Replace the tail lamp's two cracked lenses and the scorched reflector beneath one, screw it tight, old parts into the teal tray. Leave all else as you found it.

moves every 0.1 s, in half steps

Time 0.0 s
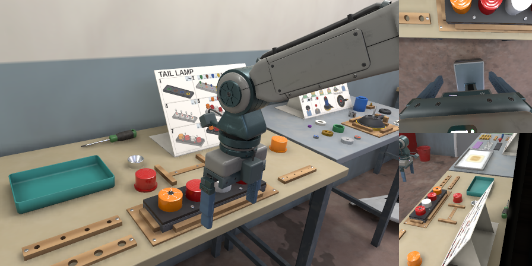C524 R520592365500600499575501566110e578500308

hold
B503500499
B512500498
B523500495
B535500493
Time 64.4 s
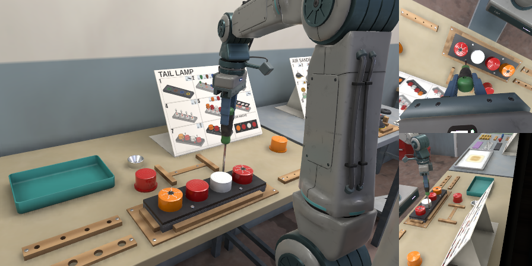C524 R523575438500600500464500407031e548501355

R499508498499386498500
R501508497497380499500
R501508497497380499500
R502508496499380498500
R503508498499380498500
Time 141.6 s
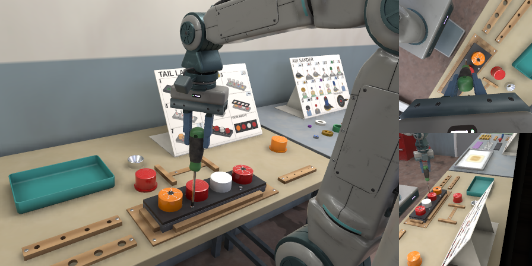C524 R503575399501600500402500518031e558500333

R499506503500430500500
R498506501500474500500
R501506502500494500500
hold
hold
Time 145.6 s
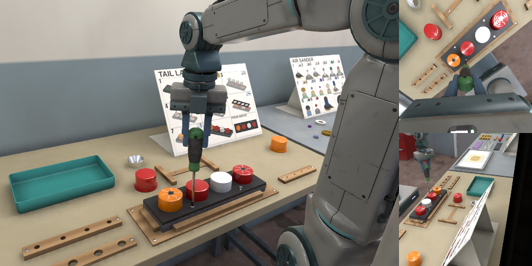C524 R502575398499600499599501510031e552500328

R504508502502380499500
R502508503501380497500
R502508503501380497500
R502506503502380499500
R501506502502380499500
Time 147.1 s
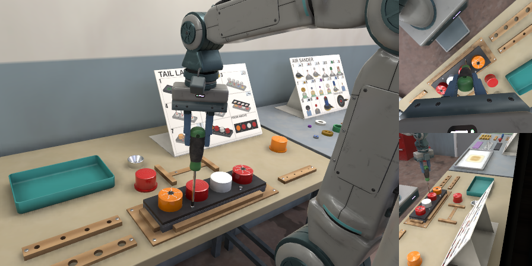C524 R503575400500600500400500499031e559500334

hold
hold
R501498502
R500490500500506500500
R502488499500548500500
R503494498501592502500e491500487
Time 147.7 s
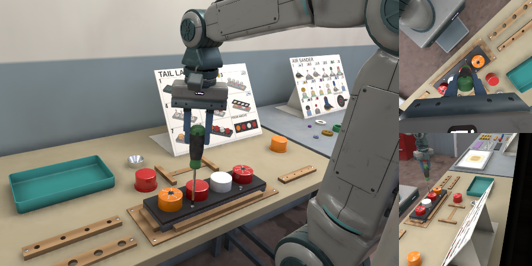C524 R503573400500600500401500512031e559500333

R501498497501614502500
R501500497500618500500
R501500497500616500500
R501500497500616500500
R500500496500618500500
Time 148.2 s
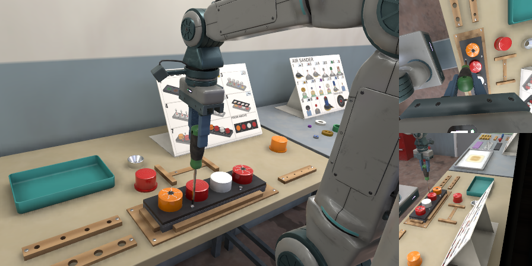C524 R503573399501600500464500593031e557500331

R498500497501618502500
R498500497501618502500
R496500498499618503500
R497500499498618501500
R497500499500618500500
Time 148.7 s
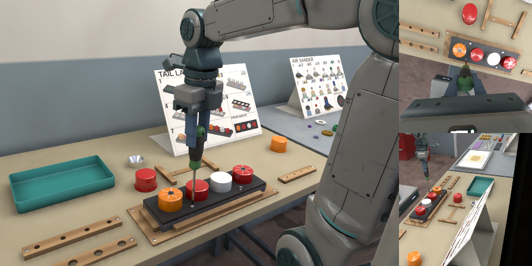C524 R503573398500600500558500581031e555500329

R496500500500618500500
R496500500501616502500
R497500502501616502500e485502488
R498498501501618502500
R499498503501618502500
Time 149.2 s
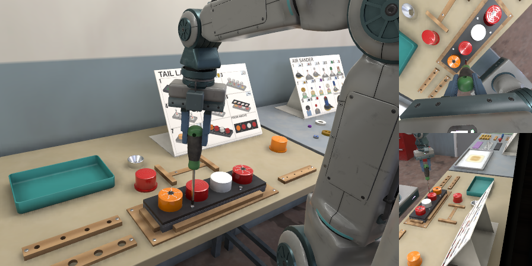C524 R502573398500600500597500474031e551500327

R500500504500618500500
R500500504500618500500
R498500504501618502500
R499500503501618502500
R502502503501610502500
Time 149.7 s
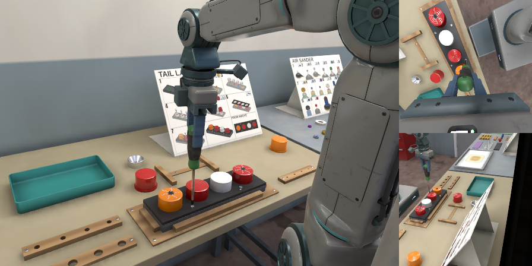C524 R501574399500600500520500402031e548501326

R502508503500568500500
R500514500500516500500
R499512498500454500500
R499510498500406500500
R501508497499386498500
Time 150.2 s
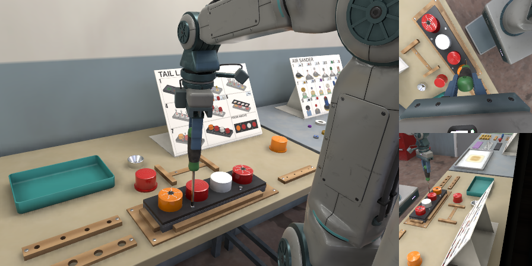C524 R501575399500600501524501403031e549501326

R501508497499382498500
R502508496499380498500
R503508498499380498500e507500503
R504508500499380498500
R504508500499380498500
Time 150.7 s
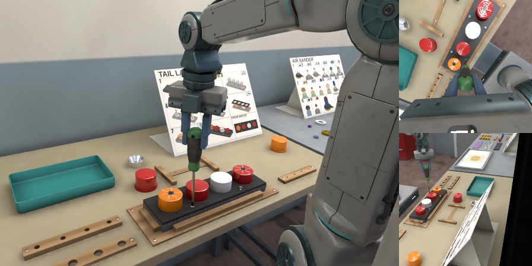C524 R502575399499600500597500477031e551500328

R506508501501380497500
R504508502502380499500
R503508501502380499500
R501508502501380497500
R502508503501380497500
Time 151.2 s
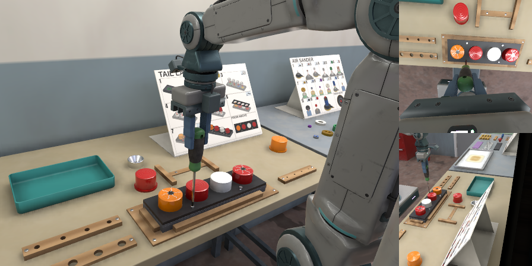C524 R502575398500600499572501569031e554500330

R502508503500380500500
R502508503500380500500
R501508502502380499500
R499508503502380499500
R501508502500380500500
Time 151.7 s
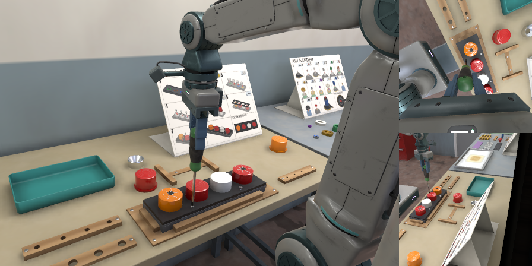C524 R503575399501600499471501596031e556500332

R501508502500380500500
R501508502500378500500
R499508503500378500500
R499508503500388500500
R499508503500430500500
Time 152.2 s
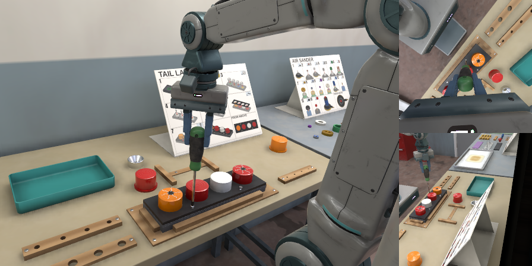C524 R503575400500600500400500508031e558500333

R500508500500472500500
hold
R501508502
R501506502
R500498500500500500500
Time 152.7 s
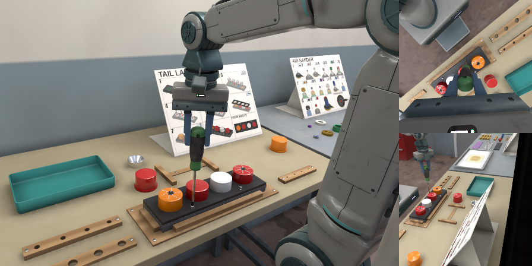C524 R503575400500600500400500497031e559500333

R500490500500508500500
R502488499500548500500e493500490
R503494498500592500500
R501498497500614500500
R501500497501616502500
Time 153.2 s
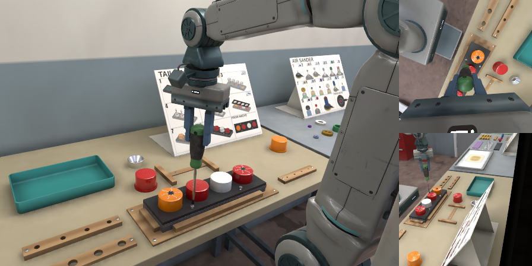C524 R503573399500600500414500552031e557500332

R501500497501616502500
R500500496500618500500
R498500497500618500500
R498500497500618500500
R498500497500618500500
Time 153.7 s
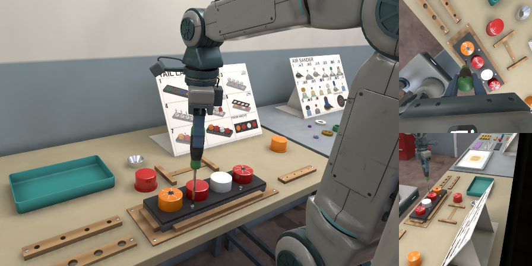C524 R503573398500600500507500600031e556500330

R497500499501618502500
R497500499501618502500
R497500499499618503500
R496500500499616503500e485500491
R497500502500616500500
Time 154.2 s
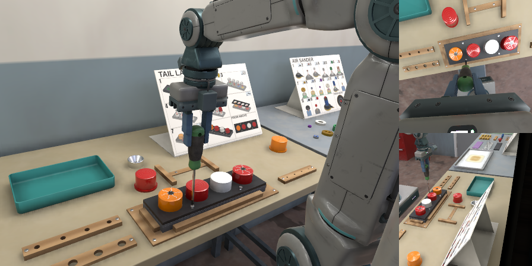C524 R502573398500600500592501539031e553500328

R498498501500618500500
R497500502501618502500
R497500502501618502500
R499500503501618502500
R500498504501618502500
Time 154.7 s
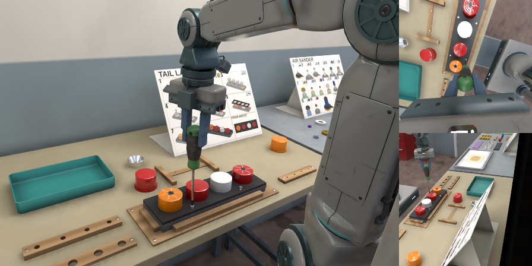C524 R501573399500600500576500435031e550500326

R499500503500618500500
R499500503500616500500e480504491
R502502503501608502500
R503508501501568502500
R500514500500518500500
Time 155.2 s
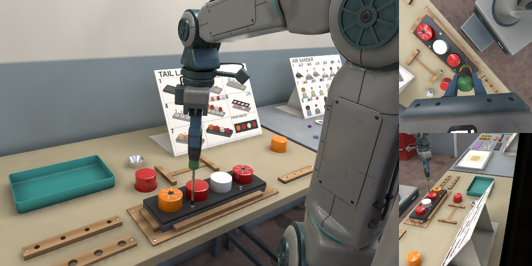C524 R502574399500600500492500400031e546501324

R500512500500456500500
R499508498500406500500
R498508497499384498500
R498508497499380498500
R502508496497380499500
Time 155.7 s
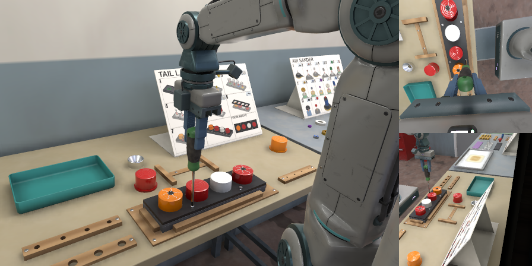C524 R501575399500600501563500422031e549501327

R503508498498380501500
R504508500499380498500
R504508500499380498500
R506508501499380498500
R504508502501380497500
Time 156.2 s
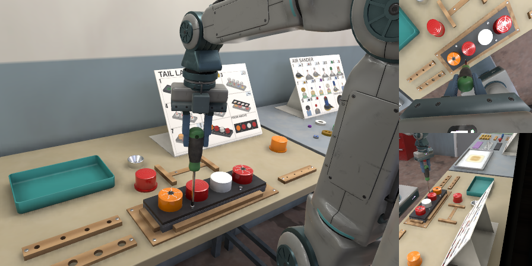C524 R502575398499600500598501521031e553500328

R501508502501380497500
R501508502501380497500
R502508503500380500500
R502508503500380500500e503500501
R501508502500380500500
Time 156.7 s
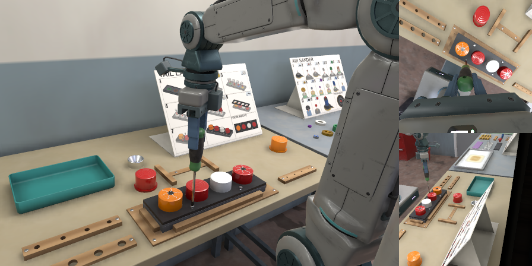C524 R503575399500600499525501597031e555500330

R499508503502380499500
R499506503500380500500
R501506502500380500500
R501506502500380500500
R501506502500380500500
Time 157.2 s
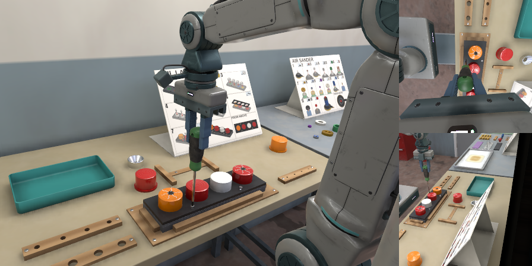C524 R503575399501600500425500566031e557500332

R499506503500380500500
R499506503500388500500
R499506503500428500500
hold
R501506502500494500500
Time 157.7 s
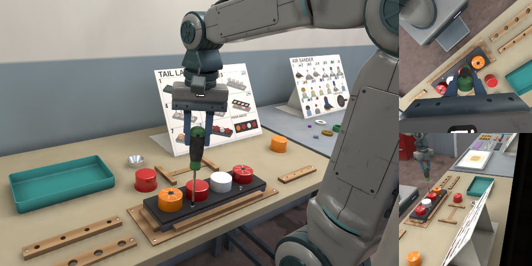C524 R503575400500600500400500497031e558500333

hold
hold
R500498500
R500490500500506500500
R502488499500548500500
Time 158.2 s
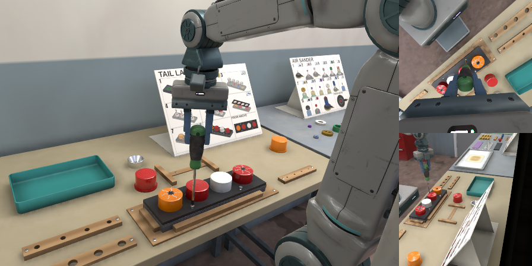C524 R503573400500600500400500503031e558500333

R503494498500594500500
R501500497500614500500
R501500497501616502500
R501500497501616502500
R500500496500618500500
